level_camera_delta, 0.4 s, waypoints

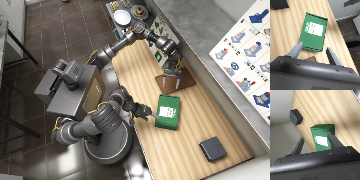R 20 969 402, 64 76 -14, -74 65 16, 80. L 161 966 636, -14 82 -55, -98 -2 21, 80. Base. Camera 1183, -7 84 54, 100 9 0

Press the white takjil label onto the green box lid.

done
